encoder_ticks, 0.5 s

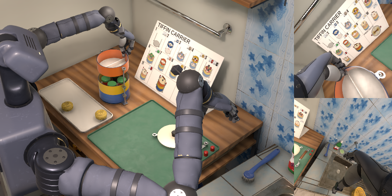R joints 84 46 -53 104 -117 99 -134, 569 -227 392, 0 0 -100, 100 0 0, 96, tips 15 -12 123, 21 106 124, 4 106 125, -13 107 122, -28 104 102. L joints 72 63 -64 69 74 -69 8, 612 502 204, -17 0 -99, -98 -7 17, 0, tips 16 -43 124, 21 -54 125, 5 -52 125, -12 -45 120, -28 -50 109. Torso joints 710. Base. Camera -93 -1064 1332, 36 69 -63, 88 -47 -1
3008,2575,1443,3234,722,3178,527,96,15,-12,123,21,106,124,4,106,125,-13,107,122,-28,104,102,2864,2762,1318,2833,2894,1266,2138,0,16,-43,124,21,-54,125,5,-52,125,-12,-45,120,-28,-50,109,710,0,0,2048

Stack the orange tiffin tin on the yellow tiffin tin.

3008,2576,1443,3235,722,3178,527,96,15,-12,123,21,106,124,4,106,125,-13,107,122,-28,104,102,2856,2749,1327,2794,2930,1265,2083,0,21,-80,100,20,-31,114,5,-40,118,-11,-43,120,-28,-50,109,710,0,0,2048
